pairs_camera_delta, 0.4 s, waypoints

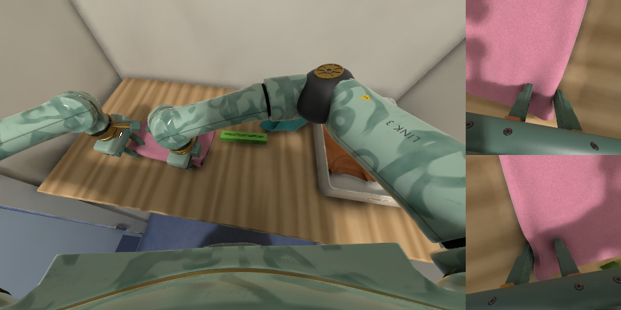R -134 11 535, -3 33 94, 20 -92 33, 35. L -318 -21 553, 11 35 93, -20 92 -33, 35. Base. Camera 486, 0 -50 -86

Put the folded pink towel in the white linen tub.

R: position x=+1 y=-4 z=+4 rotation rx=+3.2 ry=+0.8 rz=-0.5 grip=-11 | L: position x=+0 y=-4 z=+4 rotation rx=+3.3 ry=+0.8 rz=-0.4 grip=-11 | base forward=+0 left=+0 turn_left=+0.0
